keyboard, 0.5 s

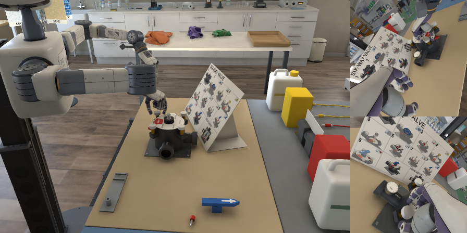R -95 597 1162, 0 100 0, 100 0 -4, 27, tips 14 17 124, 16 76 125, 6 43 69, -10 41 60, -22 40 54. L -151 528 1426, 0 100 0, -72 0 70, 35, tips 15 -22 124, 23 -71 125, 7 -72 125, -10 -40 66, -21 -40 59. Base. Camera 1552, -1 47 88, 100 2 0

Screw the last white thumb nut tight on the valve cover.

R> r25 x1 thumb 0 1 1 middle 0 1 2 ring 0 -1 3 little 0 0 3
